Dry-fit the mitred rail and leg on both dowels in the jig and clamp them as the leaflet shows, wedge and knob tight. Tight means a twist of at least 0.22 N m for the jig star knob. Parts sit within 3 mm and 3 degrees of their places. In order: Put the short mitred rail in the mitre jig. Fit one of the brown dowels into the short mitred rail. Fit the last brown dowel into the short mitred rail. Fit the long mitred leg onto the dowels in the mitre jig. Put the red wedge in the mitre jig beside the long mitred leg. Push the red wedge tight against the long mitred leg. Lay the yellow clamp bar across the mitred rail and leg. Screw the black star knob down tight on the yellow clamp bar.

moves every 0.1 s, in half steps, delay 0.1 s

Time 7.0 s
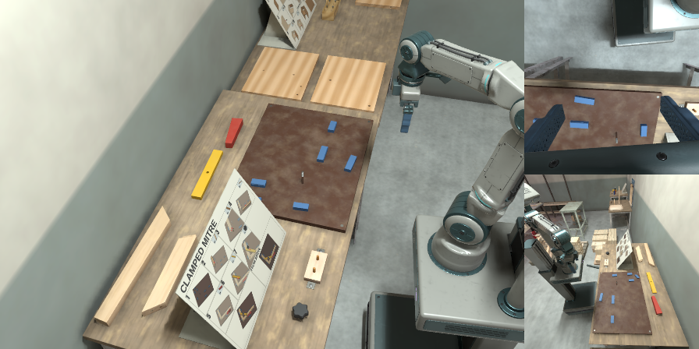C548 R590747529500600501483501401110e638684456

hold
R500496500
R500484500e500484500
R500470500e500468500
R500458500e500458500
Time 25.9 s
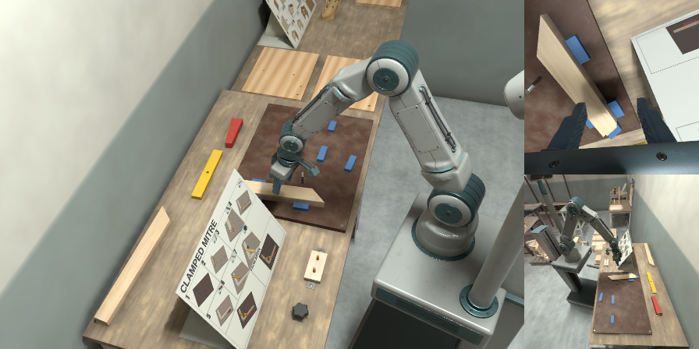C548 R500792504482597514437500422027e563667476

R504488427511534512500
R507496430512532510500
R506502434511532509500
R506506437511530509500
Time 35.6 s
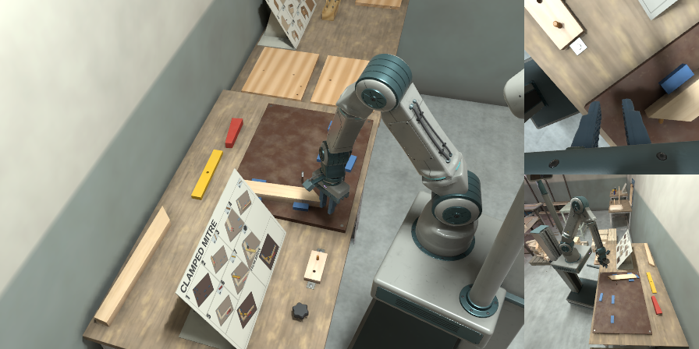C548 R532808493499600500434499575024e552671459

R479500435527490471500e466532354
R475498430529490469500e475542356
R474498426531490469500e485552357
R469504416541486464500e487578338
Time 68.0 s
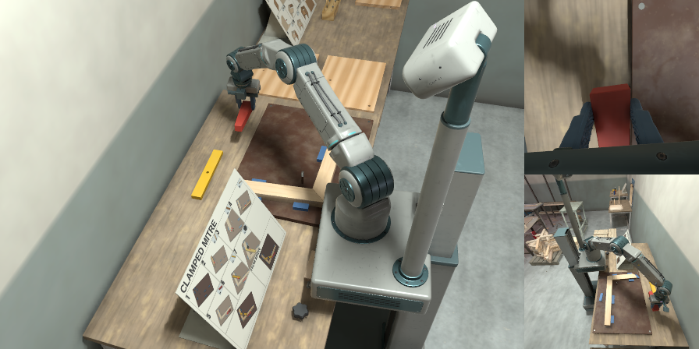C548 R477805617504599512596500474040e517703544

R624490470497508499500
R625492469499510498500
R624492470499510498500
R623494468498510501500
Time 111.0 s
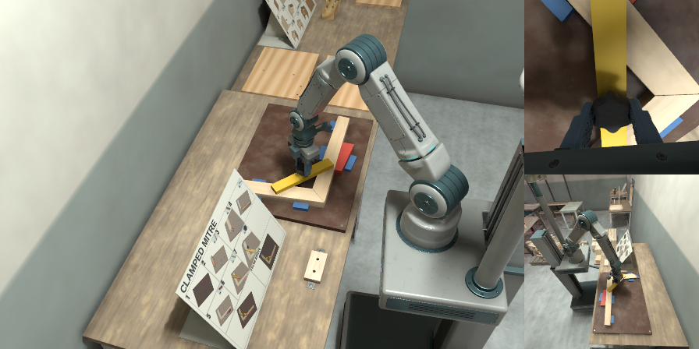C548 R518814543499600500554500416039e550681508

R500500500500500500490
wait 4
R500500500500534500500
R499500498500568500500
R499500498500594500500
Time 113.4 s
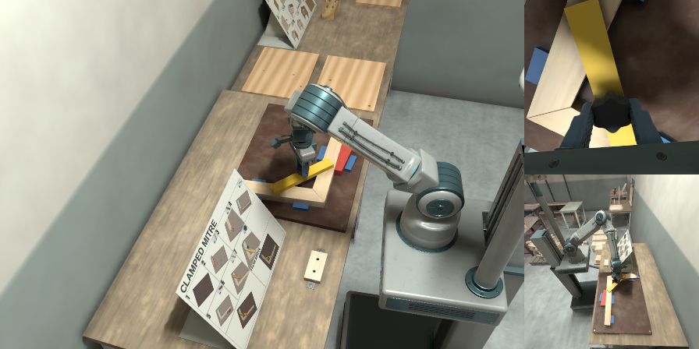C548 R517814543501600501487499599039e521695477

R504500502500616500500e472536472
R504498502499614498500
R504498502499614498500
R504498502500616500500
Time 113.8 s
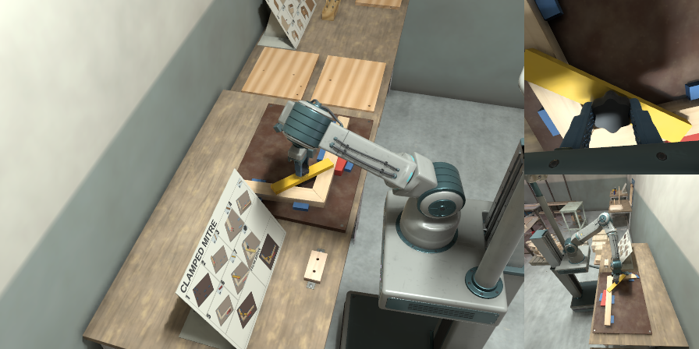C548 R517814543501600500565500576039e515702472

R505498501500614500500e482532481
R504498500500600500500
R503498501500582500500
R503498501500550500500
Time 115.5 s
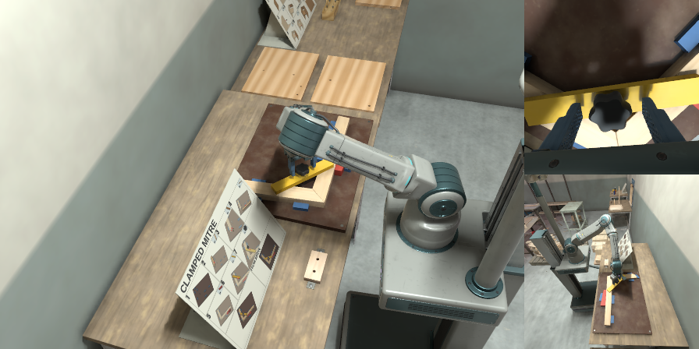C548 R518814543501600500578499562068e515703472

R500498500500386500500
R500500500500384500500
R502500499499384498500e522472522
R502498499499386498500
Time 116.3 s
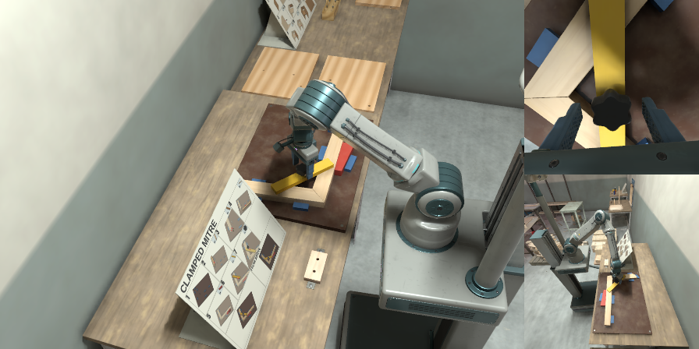C548 R518814543501600501429500571068e526690483

R500498500500386500500e528478528
R500498500499386498500
R502500499499386498500
R502500499500386500500
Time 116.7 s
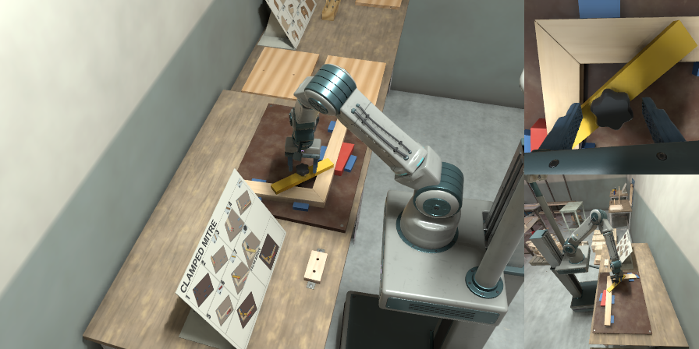C548 R518813543500600502400501494068e533685490

R502500499498386501500
R500500500498384501500
R501500502500384500500
R500498500500386500500
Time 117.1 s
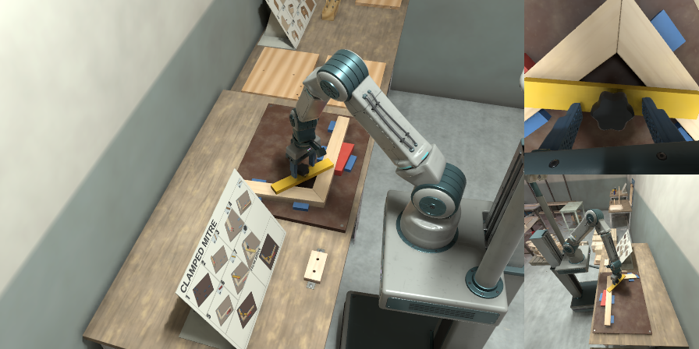C548 R518814543499600501439500421068e541682498

R500498500500386500500
R500500500500386500500
R501500502500394500500
R498500501500408500500e522500522
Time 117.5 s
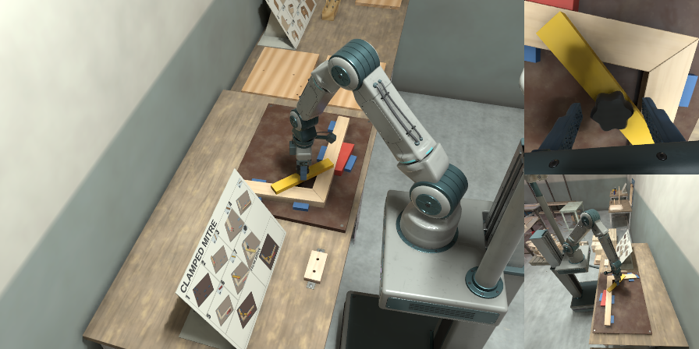C548 R518814543499600501518501402068e547681505

R498500501500434500500
R500500500500468500500
R500498500500492500460
R500500500500500500460
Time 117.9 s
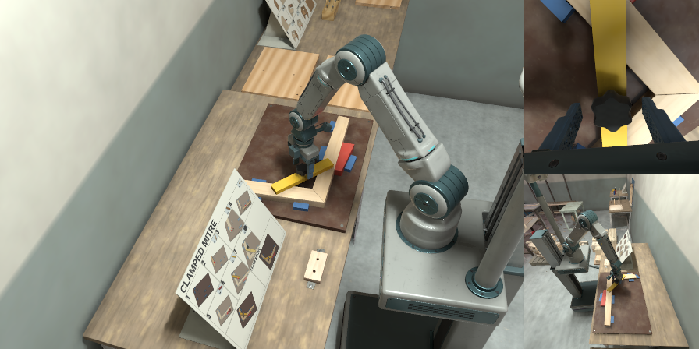C548 R518814543499600500555501416068e549681507

R500500500500502500460
R500500500500502500490
R500500500500502500490
R500500500500500500490
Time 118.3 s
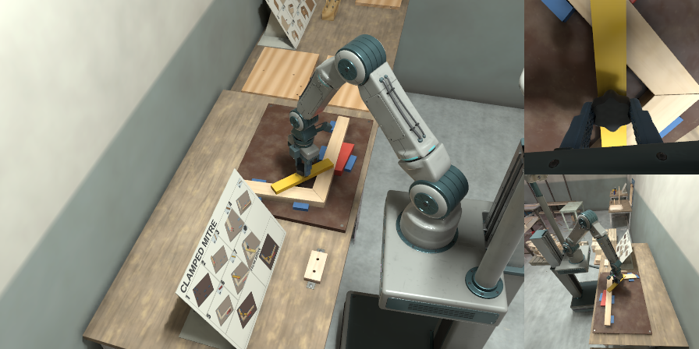C548 R518813543499600500554501416039e549681507

hold
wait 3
R500500500500534500500
R500500500500568500500
R500500500500594500500
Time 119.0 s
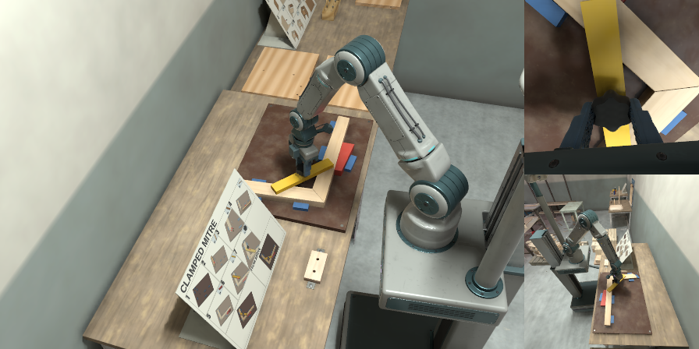C548 R518813543499600500533501405039e548681505

R500500500500606500500
R500500500500612500500
R500500500500614500500e462508462
R500500500500616500500
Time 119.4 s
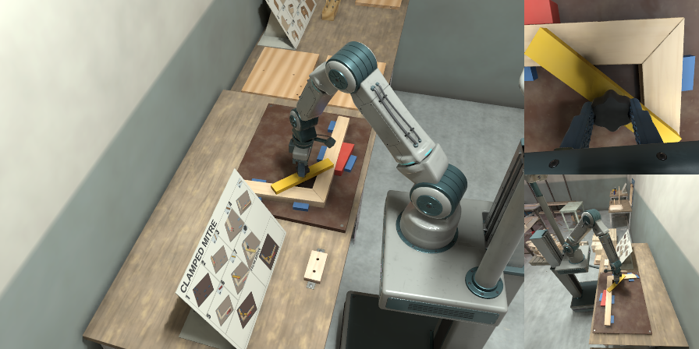C548 R518813543499600501454500411039e541682498

R500500500500616500500
R500500500502614499500
R501500502502614499500
R501500502502614499500
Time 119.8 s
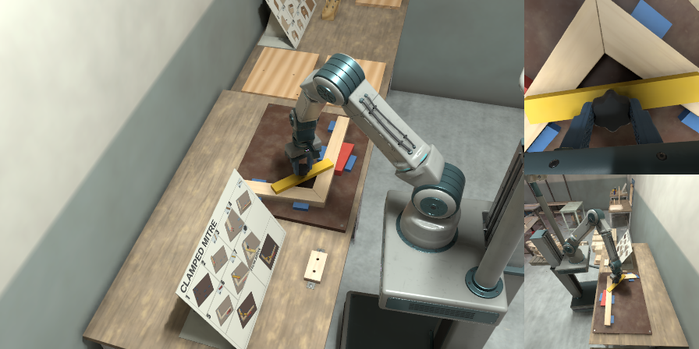C548 R518813542500600501403500475039e534685491

R501500502502616499500
R501500502502616499500
R501500502502614499500
R502500503502614499500e462532462
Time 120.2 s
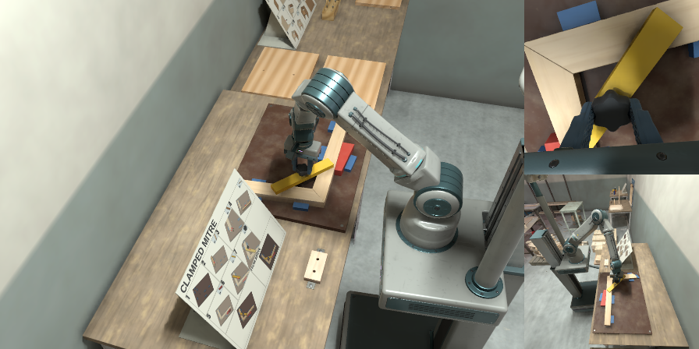C548 R518813542500600501417500556039e527689484

R502500503502614499500
R502500503502614499500
R502500503502616499500
R502500503501616497500
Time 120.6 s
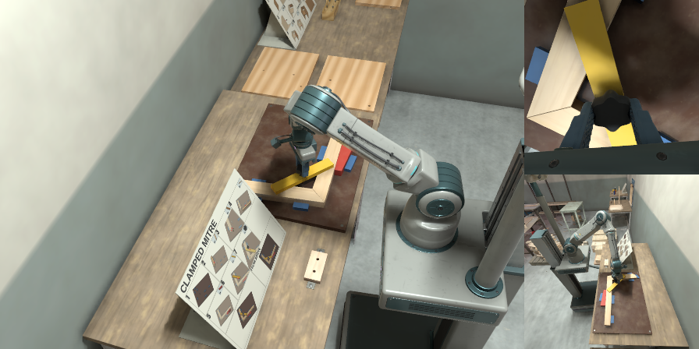C548 R517813543501600501487499599039e520696477

R504500502499614498500e472536472
R504500502500614500500
R504500502499614498500
R504500502499616498500
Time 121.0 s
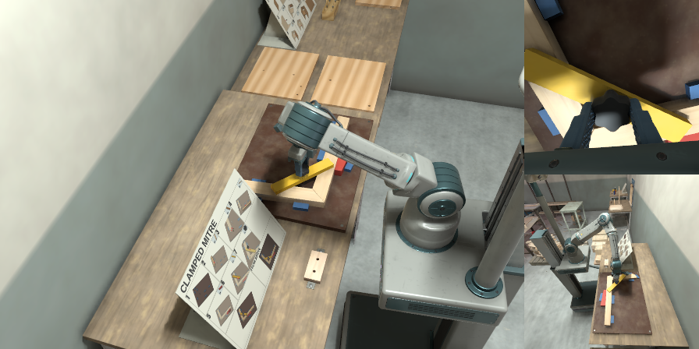C548 R518813543501600500565500576039e515703472

R504500502499614498500e480532482
R504500502500600500500
R504500502500582500500
R503500501500550500500
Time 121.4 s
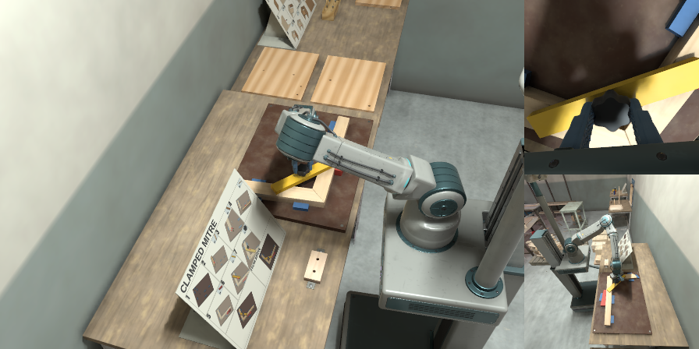C548 R518814543500600500599500513039e512708469

hold
hold
hold
R503500501500500500528
hold
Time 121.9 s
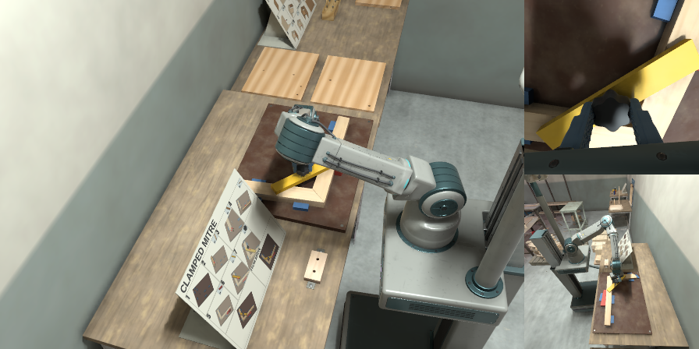C548 R518814543500600500600500504039e512708469

hold
hold
R500500500499482498500
R500500500499452498500e505494504
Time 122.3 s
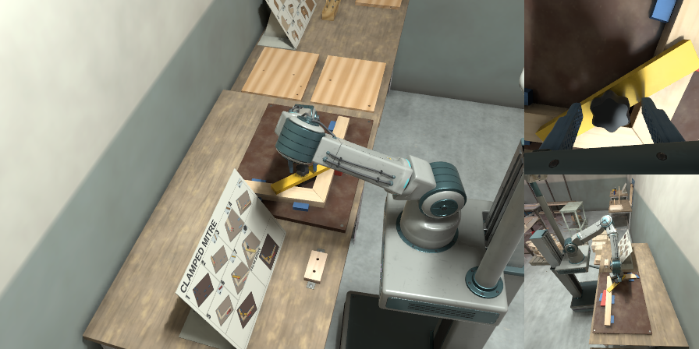C548 R518814543500600500600500505067e512708469

R500500500500424500500
R500500500500404500500
R500498500500394500500e514474515
R499500498500390500500
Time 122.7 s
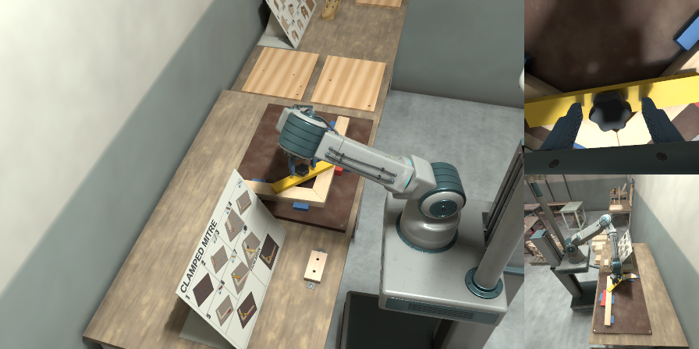C548 R518814543501600500580499560067e514704471

R499500498500390500500
R500500500500390500500
R500498500500390500500
R499498498499390498500e521474520
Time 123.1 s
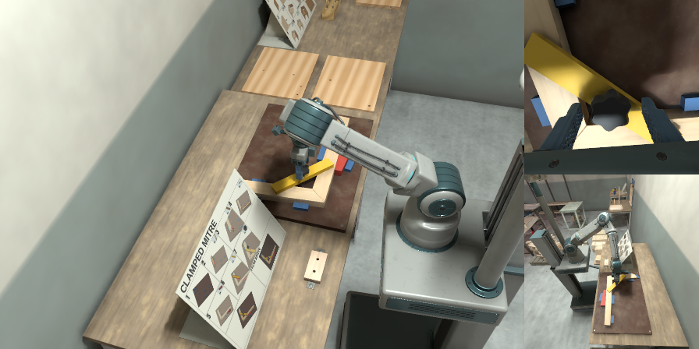C548 R518814543501600501512499599067e519697476

R499500498499392498500
R499500498498392501500
R502500499498390501500
R503498501500390500500
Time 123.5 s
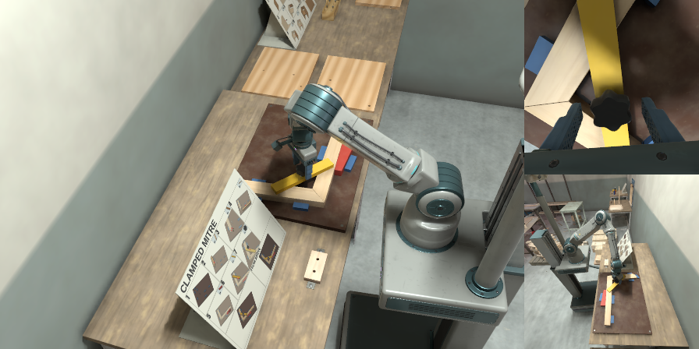C548 R518814543501600501437500578067e525691482

R500500500500390500500e528478528
R500500500500390500500
R502500499499390498500
R502498499500392500500
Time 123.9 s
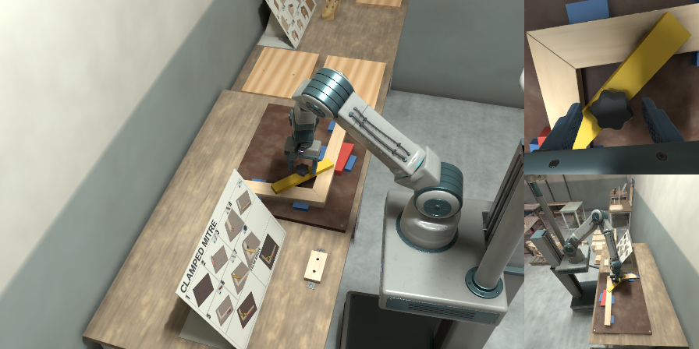C548 R518814543500600502400500508067e531686488

R500498500500392500500
R502500499500392500500
R500500500499398498500
R501500502499410498500
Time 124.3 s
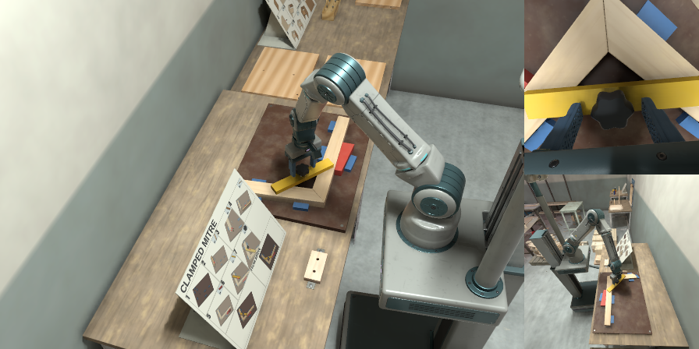C548 R518814543499600502425501434067e538683495

R500498500498436501500
R500500500498470501500
R500500500500494500460
R499500498500500500460
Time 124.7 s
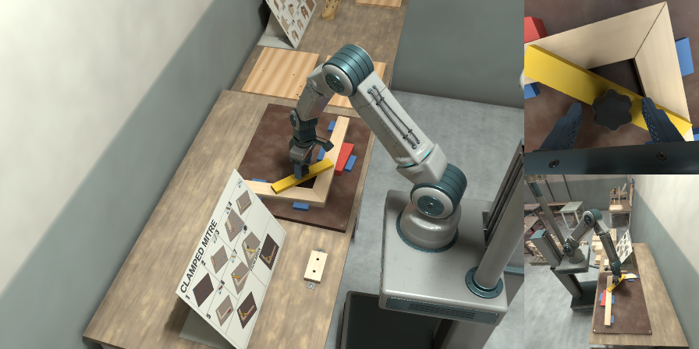C548 R518813543499600501455500411066e541682499

R500500500500500500460
R501500502500502500490
R501500502500502500490
R501500502500500500490
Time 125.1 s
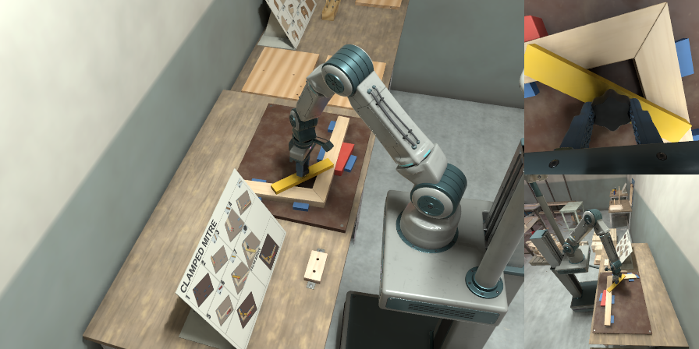C548 R518813543499600501454500411039e541682498

hold
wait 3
R500500500500534500500
R500500500500568500500e475508473
R500500500500594500500
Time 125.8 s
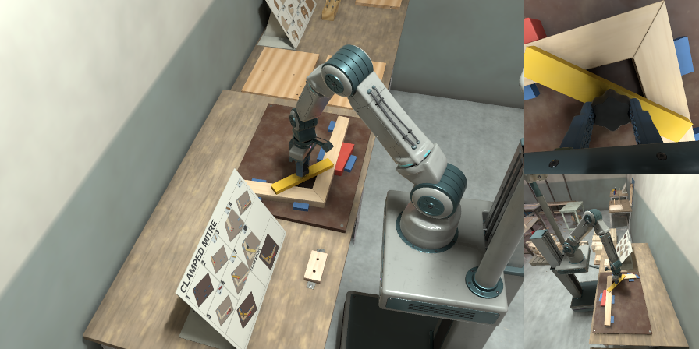C548 R518813543499600501441500420039e539683496

R501500502502606499500
R501500502502614499500
R501500502502614499500
R501500502502614499500
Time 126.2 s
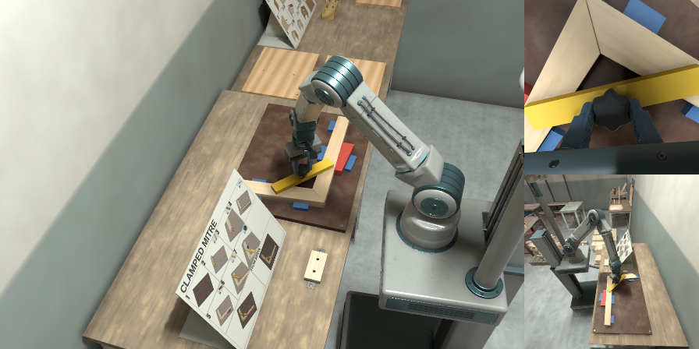C548 R518813542500600501401500485039e532686489

R501500502502614499500
R501500502502614499500
R501500502502614499500e462532462
R502500503502614499500
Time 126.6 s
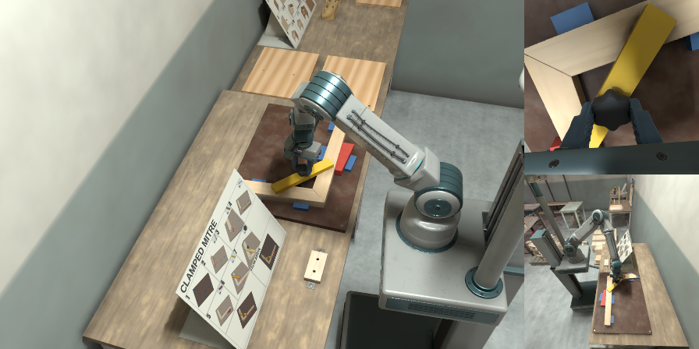C548 R518814542500600501422500563039e525691481

R502500503502614499500
R502500503502614499500
R502500503500614500500
R502500503500616500500e472538472
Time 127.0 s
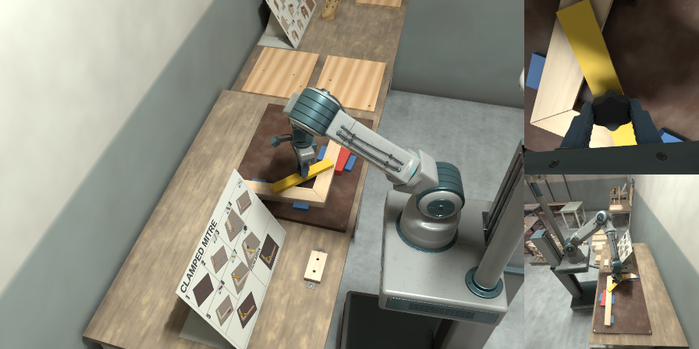C548 R518814543501600501495499600039e519697476

R502500503499614498500
R504500502499602498500
R504500502502584499500
R504500502502552499500
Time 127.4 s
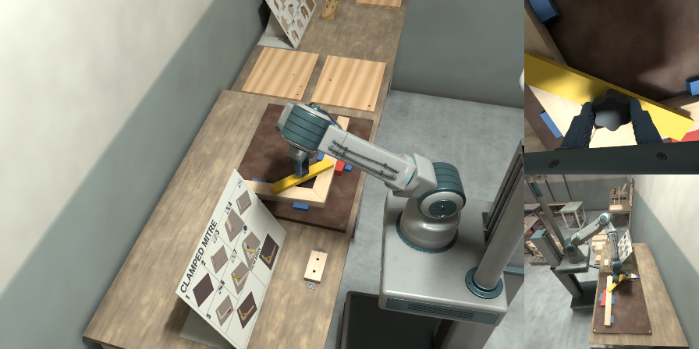C548 R518814543501600500564500576039e515704472

hold
hold
hold
R501500502500504500500
R501500502500500500529
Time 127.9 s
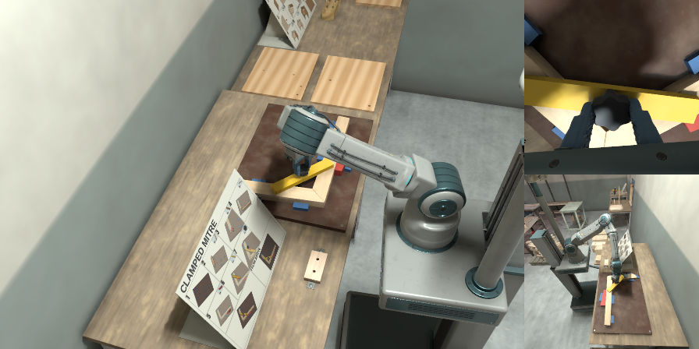C548 R518814543501600500574500567039e514704471

hold
hold
R502500499
R502496499
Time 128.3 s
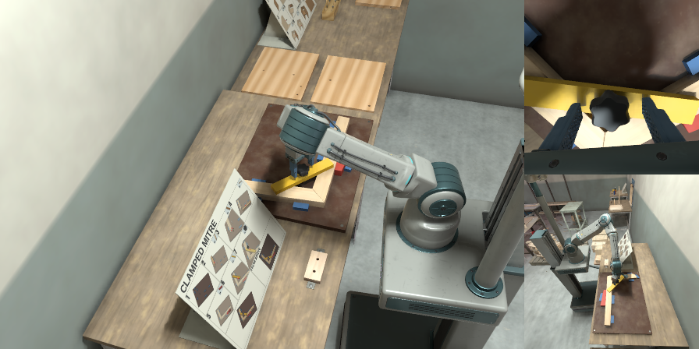C548 R518813543501600500574500568068e515704472

R502472499
R502446499
R504428495e518464471
R508420490
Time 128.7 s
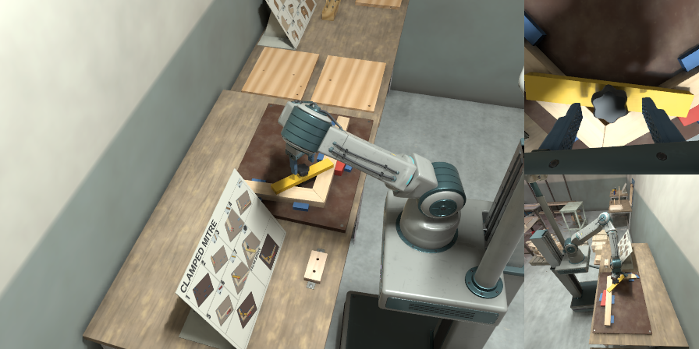C548 R518806543500600500574500567068e517698468

R516410484
R525404479
R524418481
R515440486
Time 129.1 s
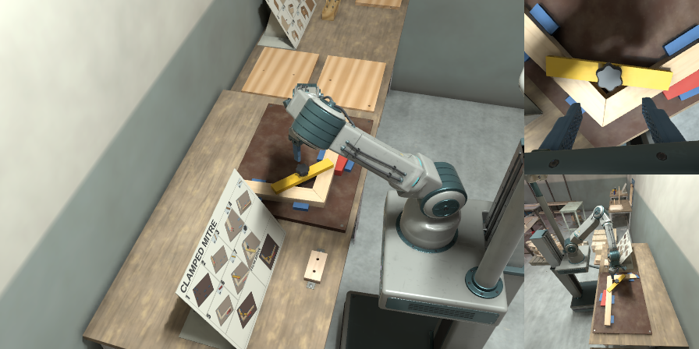C548 R522787539500600500574500567068e525687460

R508470493
hold
hold
hold
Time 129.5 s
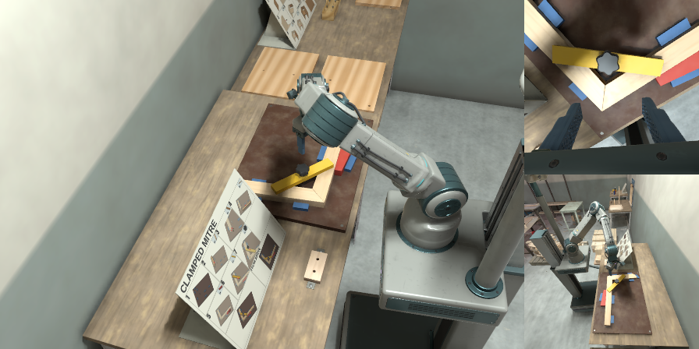C548 R524781538501600500574500567068e527685459

R500500500
hold
hold
hold
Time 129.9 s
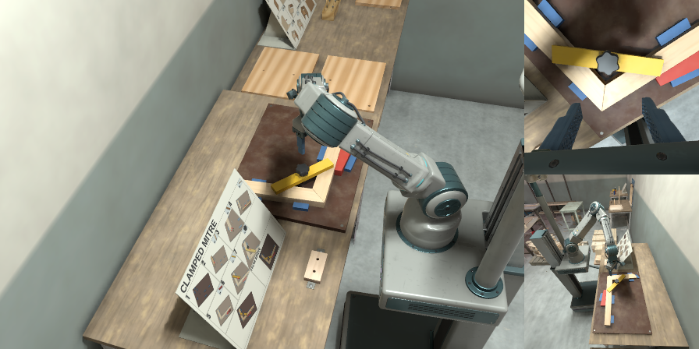C548 R524781538501600500574500567068e527685459

hold
hold
hold
hold
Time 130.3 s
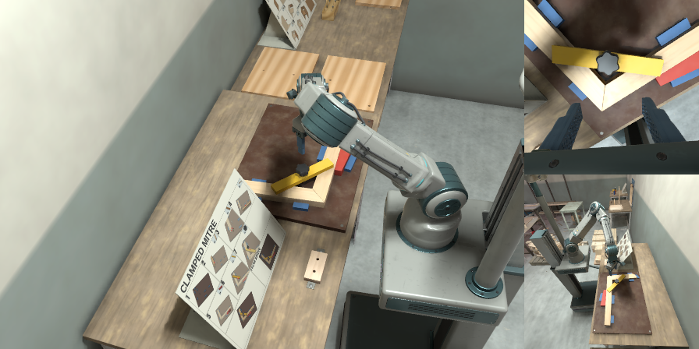C548 R524781538501600500574500567068e527685459

done
